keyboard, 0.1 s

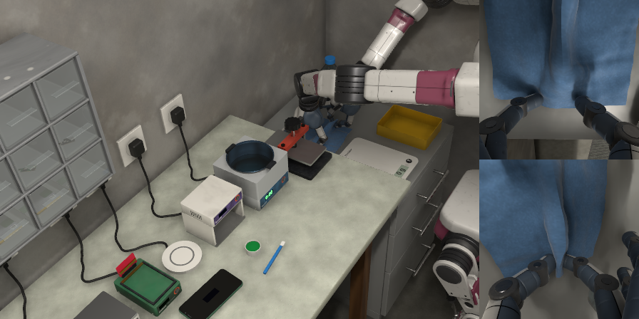R 206 1191 1559, -31 91 27, -69 -41 60, 0, tips 0 -11 145, 23 77 145, 0 6 147, -23 77 145. L 113 1192 1454, 0 100 0, 76 0 -65, 36, tips 0 28 145, 23 -103 129, 0 -26 147, -23 -103 129. Camera 1216, -6 65 76, 100 9 0

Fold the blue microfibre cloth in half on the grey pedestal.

L> f3
